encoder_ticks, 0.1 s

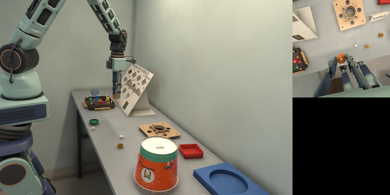R joints 38 27 46 117 -28 47 35, 450 1 202, 0 -1 -100, -19 -98 1, 34. Torso joints 417. Base. Camera -97 -957 543, 58 75 -31, 80 -59 7
2480,2358,2572,3380,1734,2579,2450,34,417,0,0,2048

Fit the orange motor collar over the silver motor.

2387,2393,2559,3352,1718,2580,2534,29,417,0,0,2048
